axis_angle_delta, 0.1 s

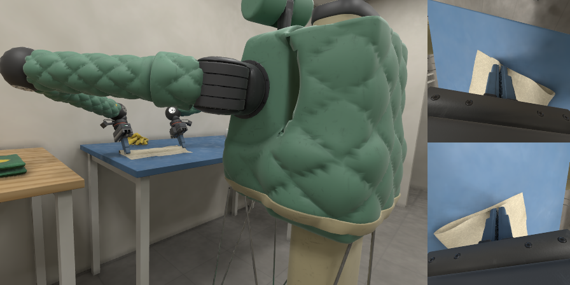R 717 -126 824, -52 0 -86, -86 0 52, 2. L 716 195 824, -52 0 -86, 86 0 -52, 2. Base. Camera -346 670 1040, 71 -69 -14, -69 -72 4

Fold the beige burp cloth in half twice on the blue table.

right position: -0.3 0.0 -0.1; rotation: -0.01 -1.00 0.00 8.5; gripper: 0.5
left position: -0.3 0.1 0.0; rotation: -0.01 -1.00 0.00 8.5; gripper: 0.4
base: 0.0 0.0 0.0
